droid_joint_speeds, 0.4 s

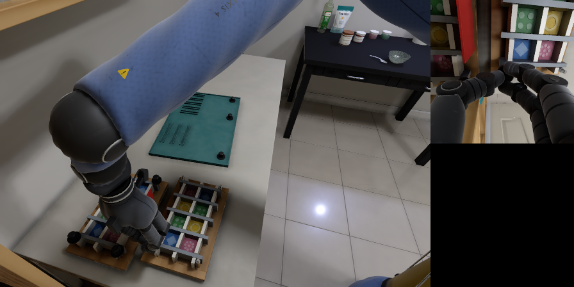R joints -9 112 -20 86 -62 30 -22, 504 -892 89, -2 11 -99, -36 93 11, 0, tips 0 -8 174, 15 11 178, -15 4 175. Torso joints 623. Base. Camera 598 -643 623, -58 -41 -70, -60 80 3

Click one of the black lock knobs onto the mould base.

[-0.03, -0.02, 0.01, -0.01, 0.02, -0.02, 0.00, 1.00, 0.000, 0.000, 0.000, 0.000, -0.003, -0.002, 0.000, 0.000, 0.000, 0.000, 0.000, 0.000, 0.000]
